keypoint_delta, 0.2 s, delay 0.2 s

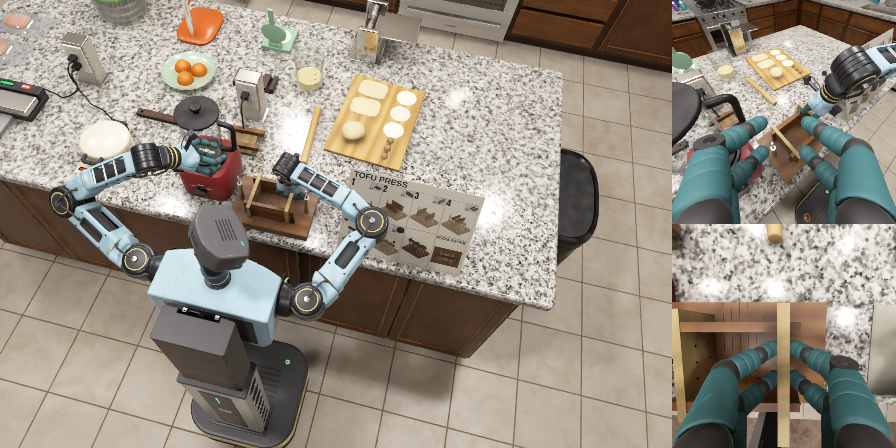R -84 1453 959, 4 97 25, 98 1 -21, 6, tips 18 -11 130, 19 11 130, -19 11 130, -19 -11 130. L -298 1219 922, 66 57 49, 60 1 -80, 34, tips 19 25 131, 19 -25 131, -19 -25 131, -19 25 132. Base. Camera 1576, 4 87 50, 100 -4 0

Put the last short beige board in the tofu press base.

R500504499505500499495500502t500518491i500472483m500470480r500529481 Li500500500m500500500r500500500
